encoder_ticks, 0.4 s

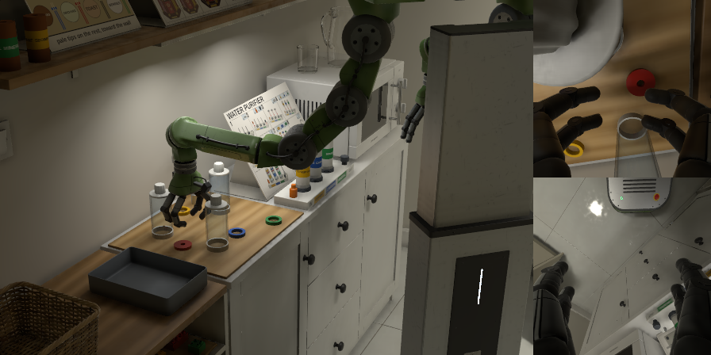R joints -13 -47 84 81 107 163 30, 366 -129 1032, 0 0 -100, 0 100 0, 126, tips 18 -74 147, 18 74 147, -18 74 147, -18 -74 147. L joints 60 14 18 67 138 123 18, 313 601 870, 0 -1 -100, -51 86 -1, 48, tips 18 32 130, 18 -32 131, -18 -31 131, -18 32 130. Torso joints 813. Base. Camera -1525 891 1749, 89 -25 -38, -27 -96 -1
1898,1510,3005,2970,3261,3904,2387,126,18,-74,147,18,74,147,-18,74,147,-18,-74,147,2734,2207,2249,2812,3614,3449,2249,48,18,32,130,18,-32,131,-18,-31,131,-18,32,130,813,0,0,2048

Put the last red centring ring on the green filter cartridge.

1899,1511,3005,2969,3261,3903,2386,126,18,-74,147,18,74,147,-18,74,147,-18,-74,147,2775,2244,2215,2771,3648,3384,2259,48,18,32,130,18,-32,131,-18,-31,130,-18,32,130,813,0,0,2048
